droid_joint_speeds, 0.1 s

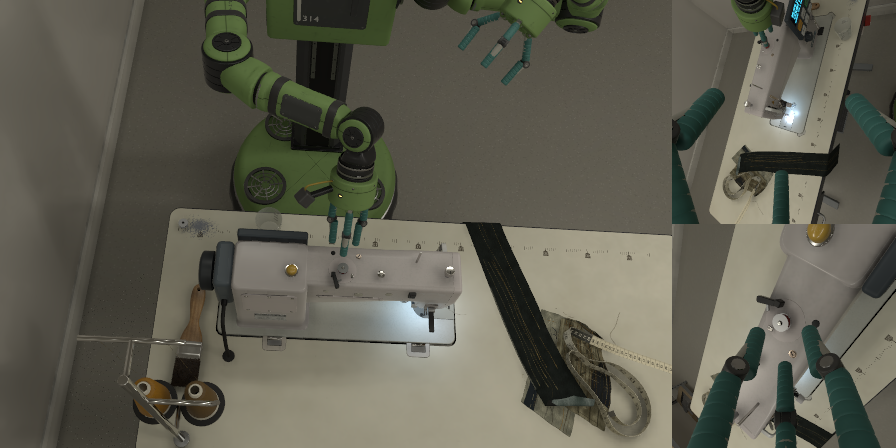R joints 102 0 -90 63 -109 84 98, 629 45 276, 52 -4 -86, -48 -84 -25, 37. L joints 68 82 -8 120 -60 90 -7, 364 268 473, 57 -55 -62, -78 -59 -19, 102. Torso joints 679. Camera 1134 -34 1411, -43 5 -90, -3 100 7

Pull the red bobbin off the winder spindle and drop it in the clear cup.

[-0.06, -0.09, -0.03, -0.19, -0.03, -0.08, -0.09, 0.64, -0.07, 0.05, 0.04, -0.01, 0.03, -0.04, -0.04, 0.00, 0.000]
